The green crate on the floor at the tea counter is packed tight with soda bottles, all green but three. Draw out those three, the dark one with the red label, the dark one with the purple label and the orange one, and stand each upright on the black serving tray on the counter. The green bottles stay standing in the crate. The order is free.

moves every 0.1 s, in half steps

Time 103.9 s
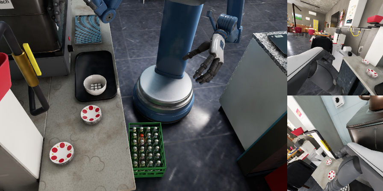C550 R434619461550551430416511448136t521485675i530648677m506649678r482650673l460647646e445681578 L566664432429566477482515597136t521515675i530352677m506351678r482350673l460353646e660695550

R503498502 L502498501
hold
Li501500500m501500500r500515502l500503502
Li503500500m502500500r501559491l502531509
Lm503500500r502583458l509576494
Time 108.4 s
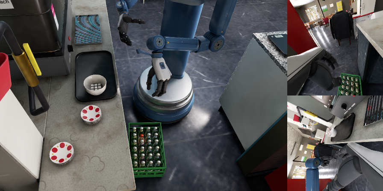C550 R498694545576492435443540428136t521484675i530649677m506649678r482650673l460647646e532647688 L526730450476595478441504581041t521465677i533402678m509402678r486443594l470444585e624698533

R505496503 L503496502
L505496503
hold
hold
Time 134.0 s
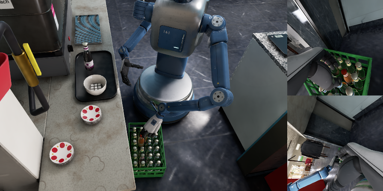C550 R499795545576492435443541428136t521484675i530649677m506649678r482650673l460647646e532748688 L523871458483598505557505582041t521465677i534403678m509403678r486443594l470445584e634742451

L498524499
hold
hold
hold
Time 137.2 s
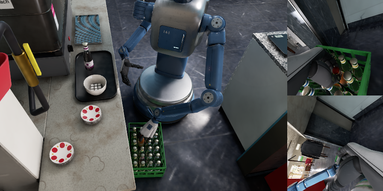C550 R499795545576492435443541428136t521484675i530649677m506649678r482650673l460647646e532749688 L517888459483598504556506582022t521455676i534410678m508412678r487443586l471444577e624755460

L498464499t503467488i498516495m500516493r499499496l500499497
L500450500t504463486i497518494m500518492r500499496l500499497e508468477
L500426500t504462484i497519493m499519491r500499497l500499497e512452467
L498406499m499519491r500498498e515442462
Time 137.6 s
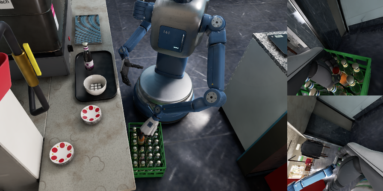C550 R499795545576492436443541428136t521484675i530649677m506649678r482650673l460647646e532749688 L517879459483598504556506583022t522454676i534411678m509412678r486442582l470442574e627749456

L498390499r499498498l500499499e518432460
L498384499e519426458
L498380499t503463485r499498499e518422460
L500378500e516422463
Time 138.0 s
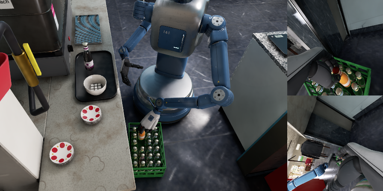C550 R499795545576492435443541428136t521484675i530648677m506649678r482650673l460647646e532749688 L517853459483598504556507583021t521454676i534410678m508412678r485440580l469441572e631735448

L498378499e514420467
L498378499e515418469
L497378501502502501500e515420474
L496378502e513422477
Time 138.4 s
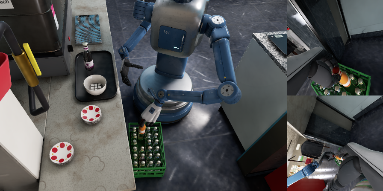C550 R499795545576492436443540428136t521484675i530648677m506649678r482650673l460647646e532749688 L517829459482598504556507582021t521454676i534411678m508412678r485439580l469441572e635720442

L494378506501500503500e511426481
L493378508501500503500e512426484
L492378509502498505500e511432488
L491380511502498505500e510432490
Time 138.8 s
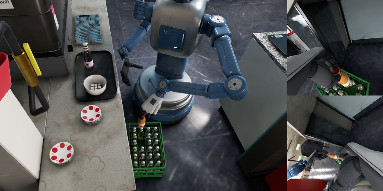C550 R499795545576492436443540428136t521484675i530648677m506649678r482650673l460647646e532749688 L515805460479598504555509583021t521454676i534411678m508412678r485439580l469441572e638706438

L489380515501500507500e507434492
L487378515501500507500e508436493
L487380515501498507500e508434493
L487380515501498507500e505432496
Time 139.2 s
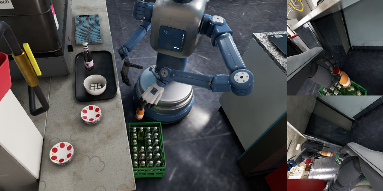C550 R499795545576492435443540428136t521484675i530648677m506649678r482650673l460647646e532749688 L513781463474596503553512584021t521454676i534411678m508412678r485439580l469441572e640693437

L487380515501500507500e501430498
L484380516501500507500e500428500
L484380516e500428500
L483378513500500504500e498424503
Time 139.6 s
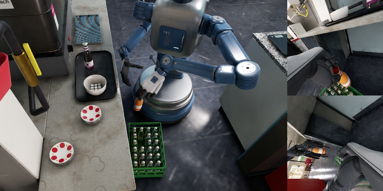C550 R499795545576492435443541428136t521484675i530648677m506649678r482650673l460647646e532749688 L510757467470595503552514584021t521454676i534411678m508412678r485439580l469441573e640679437

L483376513500500504500e496420507
L483380513e491420511
L483378513501500503500e494416515
L481378512t505463486i496520493r500499499e496418516
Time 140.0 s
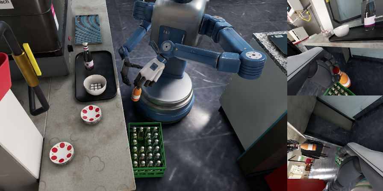C550 R499795545576492435443541428136t521484675i530648677m506649678r482650673l460647646e532749688 L506733469468595503551515584021t521454676i534411678m508412678r485439580l469441572e639662439

L482378511e496422519
L482380511e495426520
L482380511e496426523
L481380510e495430525
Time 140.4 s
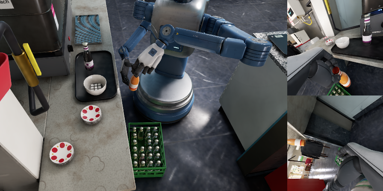C550 R499795545576492435443541428136t521484675i530648677m506649678r482650673l460647646e532748688 L502709472468595503552515584021t521454676i534411678m508412678r486439580l469441572e638646443

L475382511501500498500e488432525
L470382508e478436527
L461386508499500497500e469438526
L452390507499500497500e455442527
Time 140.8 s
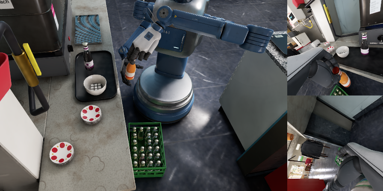C550 R499795545576492435443541428136t521484675i530648677m506649678r482650673l460647646e532749688 L496686473471596503552513585021t521454676i534411678m508412678r486439580l469441572e633632448

L436400507500500496500e438446529
L424408505498500495500e421450529
L408428503498498492500e403458530
L397446499498498492500e390468532
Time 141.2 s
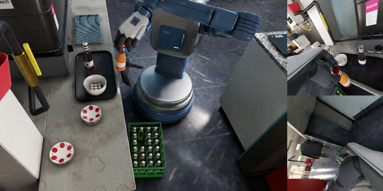C550 R499795545576492435443541428136t521484675i530648677m506649678r482650673l460647646e532748688 L479670474477597503552509585021t521454676i534411678m508412678r486439580l469441572e617622454

L387470496498498492500e382482534
L387488493498498492500e381492536
L394508493498498492500e386504534
L409520494497498494500e400512531
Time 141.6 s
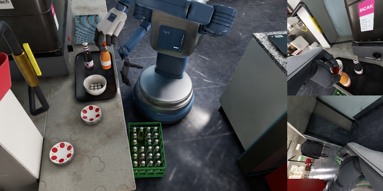C550 R499795545576492435443541428136t521484675i530648677m506649678r482650673l460647646e532749688 L456669473486599504552504585021t521454676i534411678m508412678r486439580l469441572e592619462

L438532495496498495500e430518518
L467536497e462518506
L489532499e486516497
L501524498e498512492
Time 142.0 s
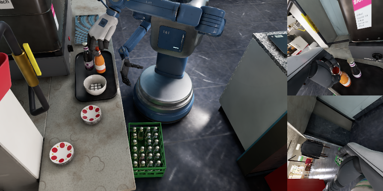C550 R499795545576492435443541428136t521484675i530648677m506649678r482650673l460647646e532749688 L449676472488599502552504586021t521454676i534411678m508412678r486439580l469441572e582623464

L504512500e501506494
Le501502498
hold
hold
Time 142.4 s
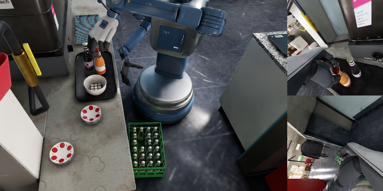C550 R499795545576492435443541428136t521484675i530648677m506649678r482650673l460647646e532749688 L449678472487599502552505586021t521454676i534411678m508412678r486439580l469441572e582623464

hold
hold
L504494500
L506494501
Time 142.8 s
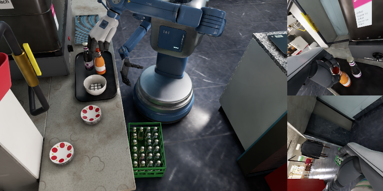C550 R499795545576492435443541428136t521484675i530649677m506649678r482650673l460647646e532749688 L449678472487599502551505586021t521454676i534411678m508412678r486439580l469441572e582623464

hold
hold
hold
L502498501
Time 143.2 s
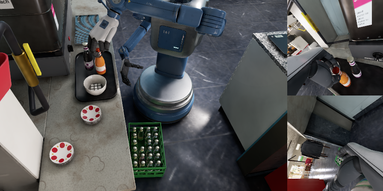C550 R499795545576492436443541428136t521484675i530648677m506649678r482650673l460647646e532749688 L449677472487599502551505586021t521454676i534411678m508412678r486439580l469441572e582623464

L503502502
L503506502
L503506502
L503508502
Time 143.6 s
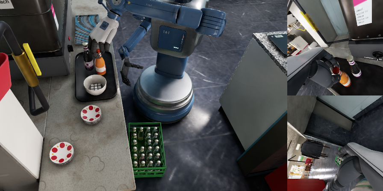C550 R499795545576492435443541428136t521484675i530649677m506649678r482650673l460647646e532749688 L449679472487599502551505586021t521454676i534411678m508412678r486439580l469441572e582624463

L503508502
L502494501
hold
hold
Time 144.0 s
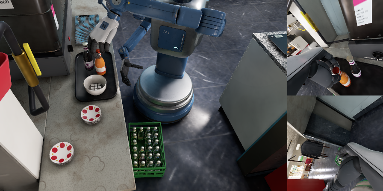C550 R499795545576492435443541428136t521484675i530648677m506649678r482650673l460647646e532749688 L449679472487599502551505586021t521454676i534411678m508412678r486439580l469441572e582624463

L503496502
hold
hold
L503498502t503475492i498514496m500513495
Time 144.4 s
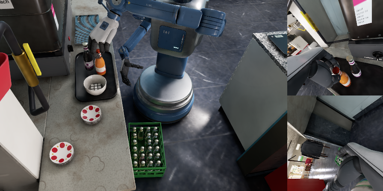C550 R499795545576492435443541428136t521484675i530648677m506649678r482650673l460647646e532749688 L449679472487599502551505586021t521454676i534411678m508412678r486439580l469441572e582624463

Lt501494499i499503499m500503499
Lt500501500i500499500m500499500
hold
Li500499500m500499500
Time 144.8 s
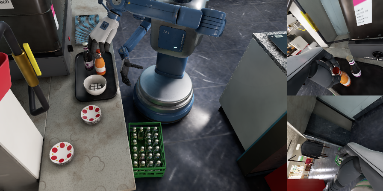C550 R499795545576492435443541428136t521484675i530649677m506649678r482650673l460647646e532749688 L450679472487599502551505586026t521457677i534409678m508411678r486439580l469441572e582624463

Lt500500499m500499500
Lt500503500i500496500m500496500
Lt500506500i499494500m500494500r500503504l500500503
Lr500504505l500502504
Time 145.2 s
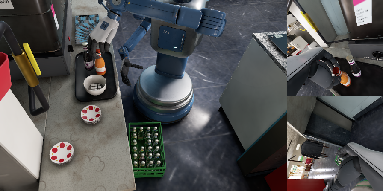C550 R499795545576492435443541428136t521484675i530648677m506649678r482650673l460647646e532749688 L449679472487599502551505586035t521461677i533404678m508406678r486441582l469441574e582624463

Lt500502500i500499500m500499500r500502509l501503508
L503494499t500501500i501500500m500499500r500500506
L503484499t501503500i500499500m500497500r500500503l500500504
L502468501i500499500r500500503l501500502
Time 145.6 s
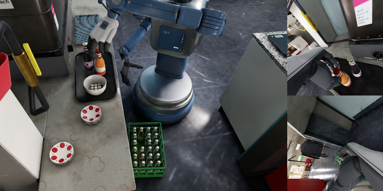C550 R499795545576492435443541428136t521484675i530648677m506649678r482650673l460647646e532749688 L449678472487599502551505586040t521464677i534402678m508403678r486442589l469444581e582624463

L503446502t500502500r500500503l501500503
L514432496500498504500r500500503
L547434483499490511500r500500502l500500502e553470496
L579452467496482519500r500501502e589474481
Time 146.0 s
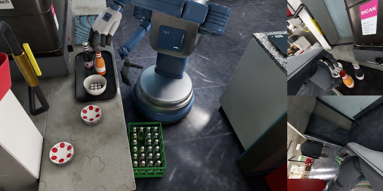C550 R499795545576492436443541428136t521484675i530649677m506649678r482650673l460647646e532748688 L453667471484599501549507587042t521465677i534402678m508402678r486442593l470444584e587620464

L599490459497478521500e607490469
L600528458498480520500e602510461
L589562461498482515500e586524462
L575582465500484509500e568532465
